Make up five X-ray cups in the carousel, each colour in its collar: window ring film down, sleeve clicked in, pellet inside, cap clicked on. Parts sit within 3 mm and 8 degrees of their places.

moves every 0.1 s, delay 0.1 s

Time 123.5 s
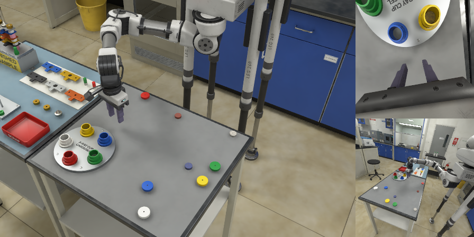C543 R445731495501600501425500567040e436683584

R549503514
R549503513501500499500
R549503513501500498500
R548503514501500498500
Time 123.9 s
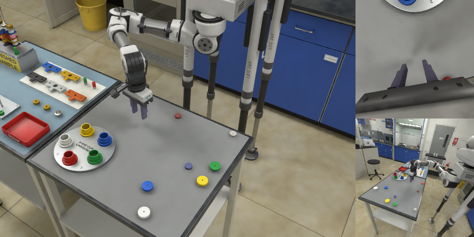C543 R466732501502600502425500567040e436683585

R548503514
R548503514501500499500
R547504513
R543505512501500498500
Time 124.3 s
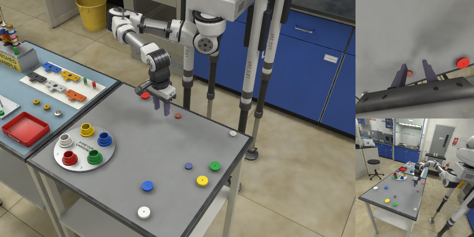C543 R486734507502600503426500567040e436681582

R533506509
R521507506
R510505503
R503502501
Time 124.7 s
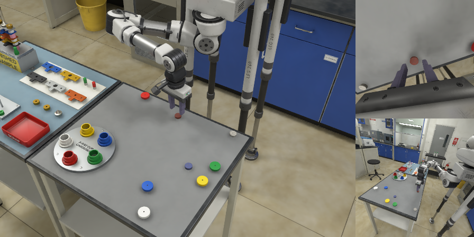C543 R496736510503600504426500567040e436681578

hold
R500500500
R500501500
R500506500
R500510500
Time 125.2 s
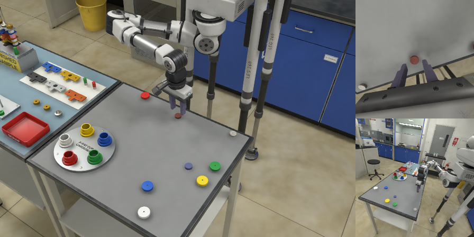C543 R496737511504600504426500567040e436682578

R500512500
R500511500
R500508500
R500505500500500500483
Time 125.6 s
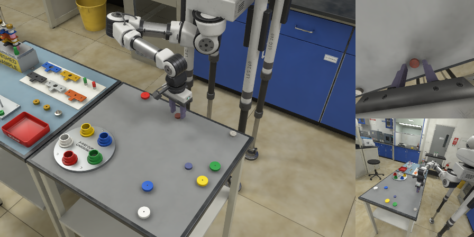C543 R496742510504600504426500567040e435684577

hold
R500502500
hold
hold
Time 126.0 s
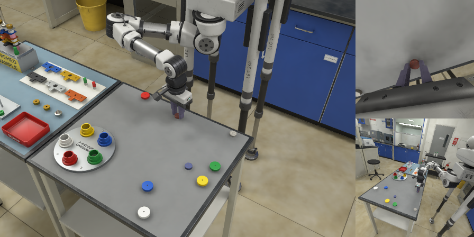C543 R496742510504600504426500567024e435684577

R500500500500500500497
hold
R500500500500500500496
R500500500500500500508
hold
R500499500
R500494500
R498489498
R485484490
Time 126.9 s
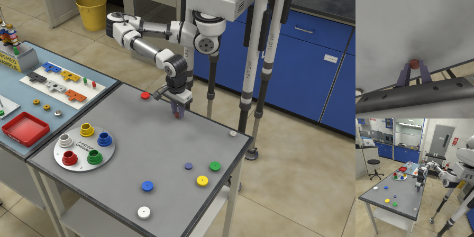C543 R496740510504600503426500567024e436683578

R471482482
R460485475
R454490472
R452494470
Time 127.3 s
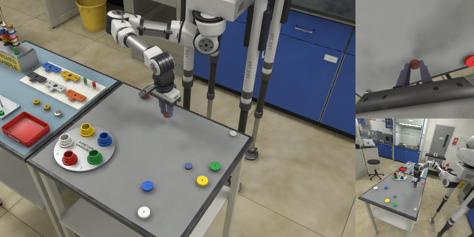C543 R481734500504600504426501567024e436682578

R452495470
R452495470
R452495470
R452496470
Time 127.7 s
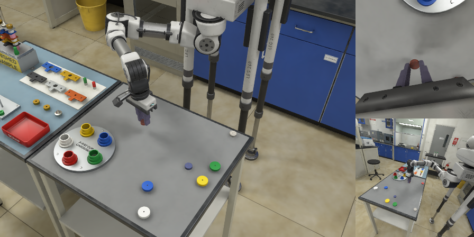C543 R461732488505600504426501567024e435682573

R452495470
R451495470500500502500
R451495470
R452495469
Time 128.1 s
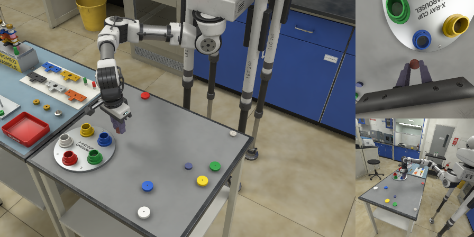C543 R440729475504600505426500567024e436681562

R452495469499500501500
R452494470
R452495470
R453497470
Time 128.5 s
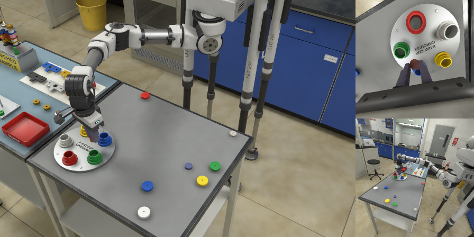C543 R420727462505600504426501567024e439680547

R456499472
R468504479
R480508487
R490507494500500502500
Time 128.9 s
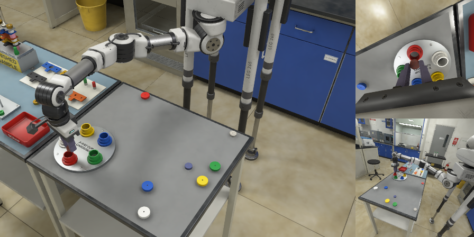C543 R407729453505600504426501567024e446681530

hold
hold
hold
R500504499
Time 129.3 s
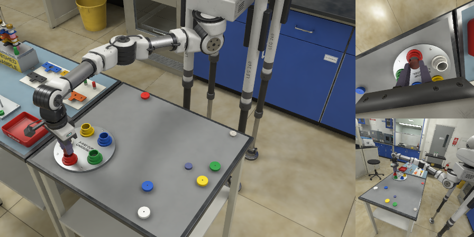C543 R406730453504600504426500567024e446681530

R500508498
R500509499
R500506500
R500504500
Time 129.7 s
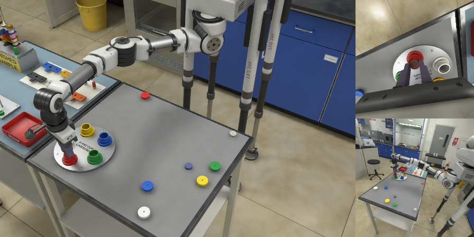C543 R406733452504600504426500567024e446683529

R500504500
hold
hold
hold
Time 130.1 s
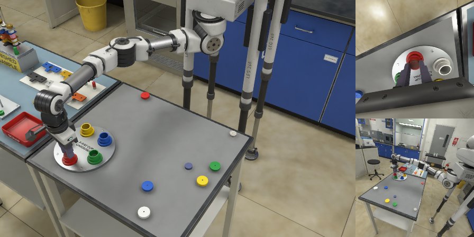C543 R406734452504600504426500567024e446684529

R500499500500500500510
hold
hold
hold
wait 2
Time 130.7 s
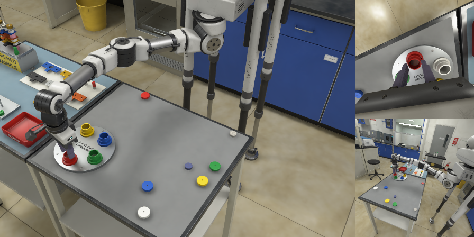C543 R406734452504600504426500567034e446683529

hold
R500498500
R510495499500500500506
R527491498
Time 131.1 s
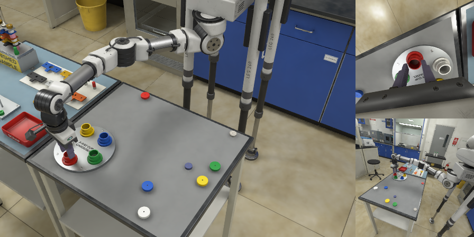C543 R407733452504600504426500567040e445683530

R541492498499500500500
R548497498
R551501497
R553503497
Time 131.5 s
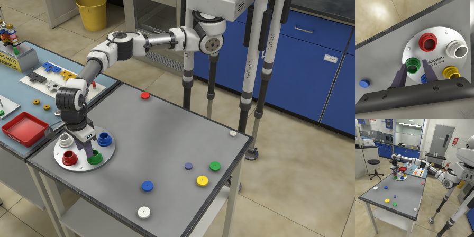C543 R426731451503600503426500567040e442682538

R553503497500500500500
R552503498499500500500
R552502497
R552502497
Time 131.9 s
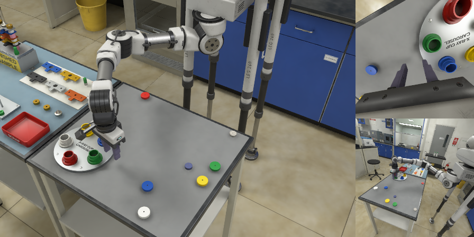C543 R448732451502600502426500567040e442682539

R553502497500499500500
R552503497
R552503497499500500500
R552502497
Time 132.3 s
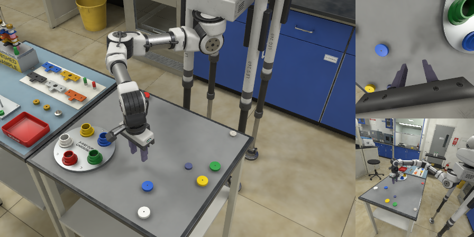C543 R471733450501600502425500567040e443681535

R551502497
R551502497499500500500
R551503498
R549504498
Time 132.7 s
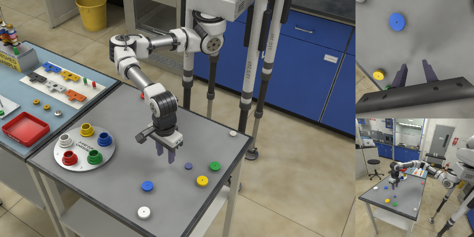C543 R492733449500600500425500567040e447680527

R541506498500500500500
R530507498
R517506499
hold
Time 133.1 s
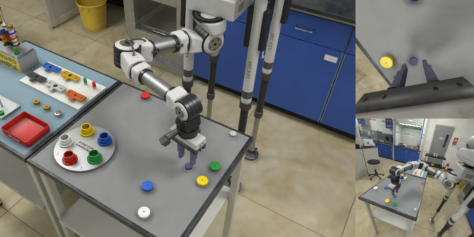C543 R506736448500600500425500567040e452681521

hold
hold
R500506500
R500511500
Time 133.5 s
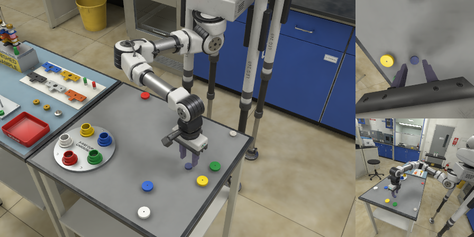C543 R506737448500600500426500567040e451681521

R500513500
R500512500
R500509500
R499505500500500500483
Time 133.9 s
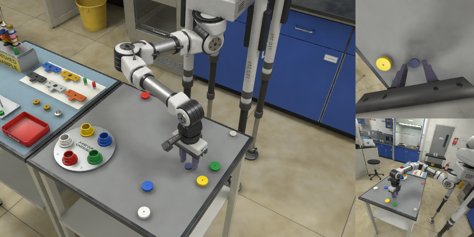C543 R506742448500600500426500567040e451684521

hold
R500501500
hold
hold
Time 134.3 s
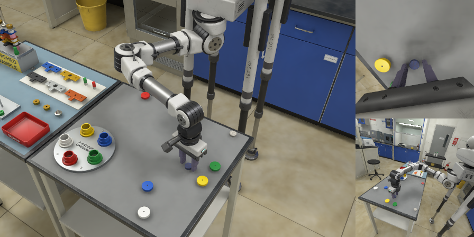C543 R506743448500600500426500567025e451684521

hold
R500500500500500500497
hold
R500500500500500500496
R500500500500500500508
hold
R500499500
R500494500
R497488501
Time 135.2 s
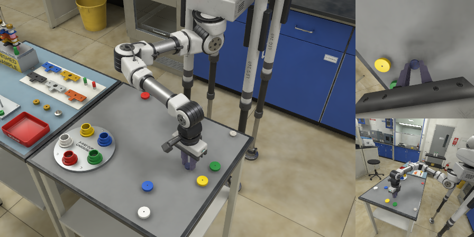C543 R506742448500600500425500567024e451684521

R484484506
R469484511
R458487515
R453490517e483500533
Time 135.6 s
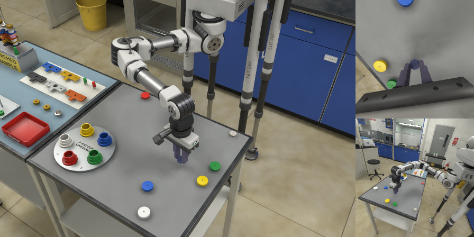C543 R495735452500600500426500567024e446681529

R451492518e484502534
R450493518
R450494518
R451494518
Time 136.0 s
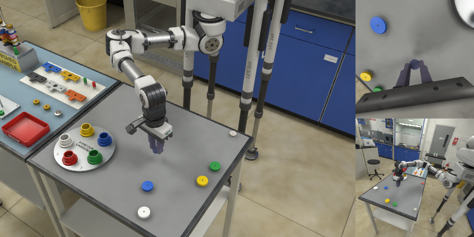C543 R473732460501600500425500567024e440681544

R451494518
R450493518500500501500
R450493519
R451494519
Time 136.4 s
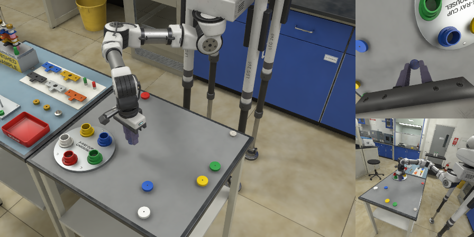C543 R452729467500600500425500567024e437681556

R452495517
R456497515
R467501512
R479504508
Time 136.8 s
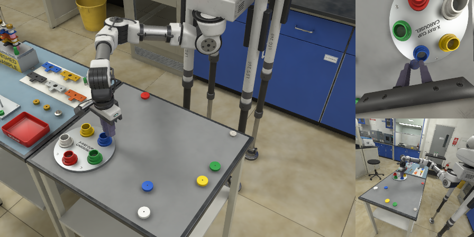C543 R434728473501600500425500567024e436681563

R490504504
hold
R500500500
hold
R500501500
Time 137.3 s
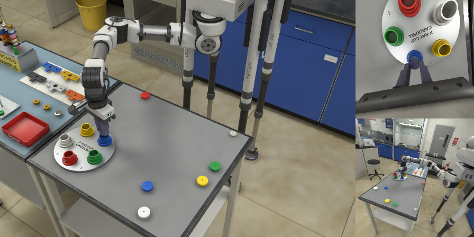C543 R432729474500600500425500567024e436681564

R500504500
R500507499
R500507499
R500506500
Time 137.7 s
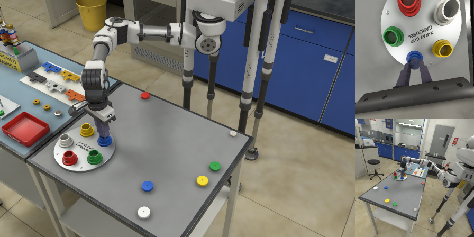C543 R432732474500600500425500567024e436683564

R500505500
R500504500
hold
hold
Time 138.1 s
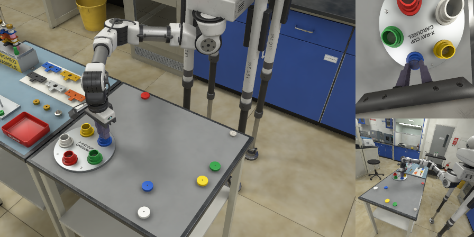C543 R432733474500600500426500567024e436683564

hold
R500500500500500500510
R500500500500500500509
hold
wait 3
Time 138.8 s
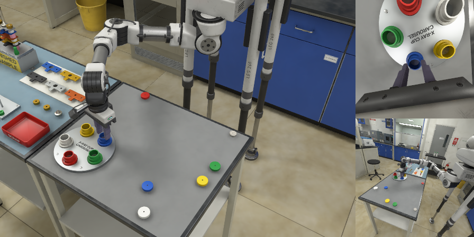C543 R432733474500600500426500567033e436683564

R500499500
R500497500
R509494501500500500507
R527491502
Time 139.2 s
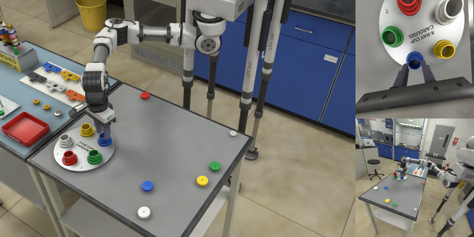C543 R432732474500600500426500567033e436683565

R542492504
R550496505
R553501505
R555502505
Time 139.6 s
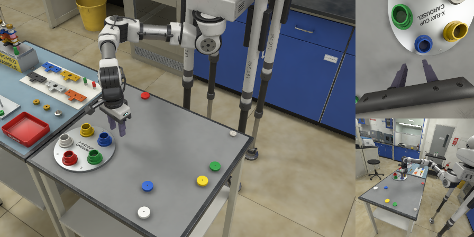C543 R450730476499600500426500567040e436681565

R555502505
R555502505
R554503505
R554503505
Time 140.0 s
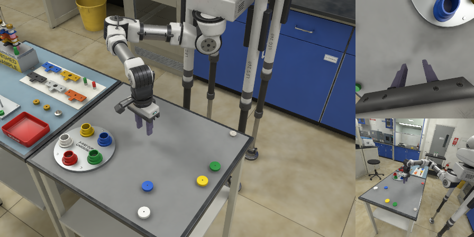C543 R473731479499600500426500567040e437679560

R554502505
R554502505
R554502505500500499500
R554502505
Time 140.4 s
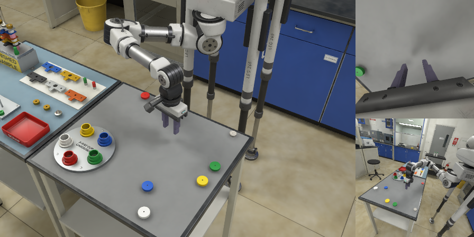C543 R496732481499600500426500567040e439677549

R554502505
R554502505
R554502505
R554502505
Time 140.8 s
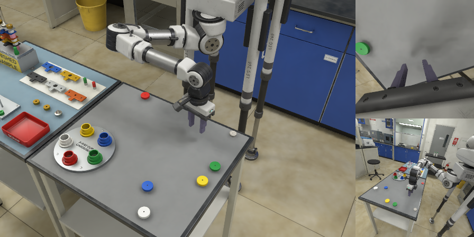C543 R519733484499600500426500567040e446674533

R553503505
R551504505
R542506504
R529507503
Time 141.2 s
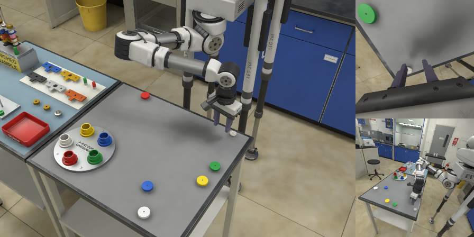C543 R541734486499600500425500567040e457671516

R516506501
R507503500500500499500
hold
hold
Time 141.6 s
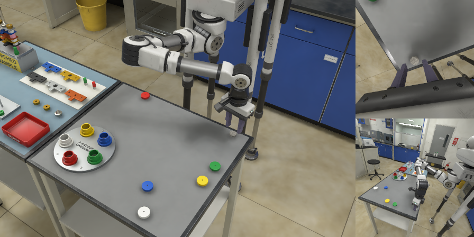C543 R547736487500600500426500567040e460672513

R500505500
R500511500
R500513500
R500512500
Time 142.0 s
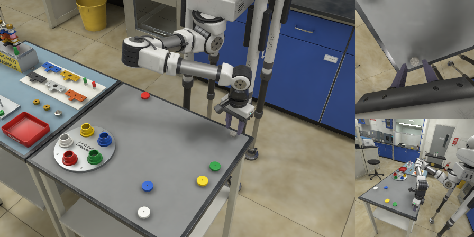C543 R547739487500600500426500567040e460673512

R500508500
R500504500500500500482
R500502500
R500502500
